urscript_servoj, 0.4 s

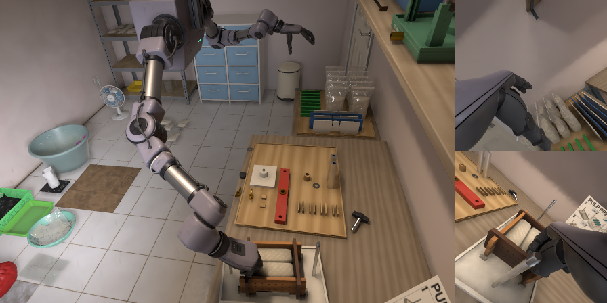R joints 5 60 52 99 -53 -61, 390 -701 100, 4 4 -100, 98 21 5, 3, tips 15 39 124, 21 58 125, 5 57 125, -12 43 56, -28 40 51. L joints -8 51 132 19 -57 39, 499 380 347, 43 0 -90, -90 0 -43, 96, tips 15 12 123, 26 -105 124, 5 -106 125, -16 -106 122, -40 -102 103. Torso joints 558. Base. Camera 503 -1161 872, -22 77 -61, 97 21 -8
servoj([0.0918, 1.0484, 0.9041, 1.7216, -0.9271, -1.0646]) # right
rq_move(248) # right
set_thumb([0.015, 0.039, 0.124]) # right
set_index([0.021, 0.058, 0.125]) # right
set_middle([0.005, 0.057, 0.125]) # right
set_ring([-0.012, 0.043, 0.056]) # right
set_little([-0.028, 0.040, 0.051]) # right
servoj([-0.1327, 0.8913, 2.3105, 0.3265, -0.9922, 0.6735]) # left
rq_move(0) # left
set_thumb([0.015, 0.012, 0.123]) # left
set_index([0.026, -0.105, 0.124]) # left
set_middle([0.005, -0.106, 0.125]) # left
set_ring([-0.016, -0.106, 0.122]) # left
set_little([-0.040, -0.102, 0.103]) # left
set_torso([0.558])
set_base([0.000, 0.000, 0.0000])

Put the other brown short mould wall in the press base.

servoj([0.1014, 1.0389, 0.8915, 1.7125, -0.9277, -1.0742]) # right
rq_move(255) # right
set_thumb([0.015, 0.038, 0.124]) # right
set_index([0.021, 0.059, 0.125]) # right
set_middle([0.005, 0.058, 0.125]) # right
set_little([-0.027, 0.040, 0.051]) # right
servoj([-0.1339, 0.8936, 2.3104, 0.3270, -0.9904, 0.6757]) # left
